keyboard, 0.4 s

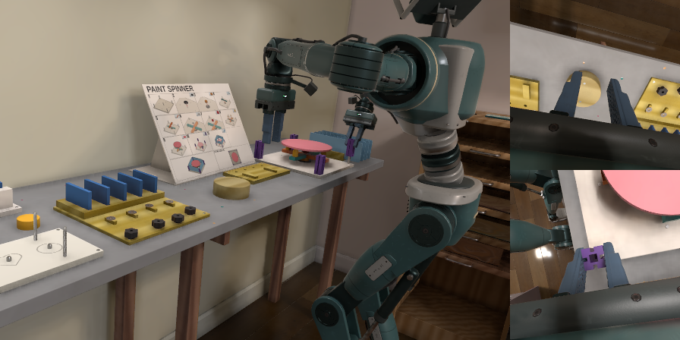R 389 299 1666, -27 88 -39, -82 0 57, 23. L 63 209 1127, 0 100 0, -56 0 -83, 34. Base. Camera 389, 3 25 97, 99 -10 0

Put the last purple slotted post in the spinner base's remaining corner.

R> f29 x11
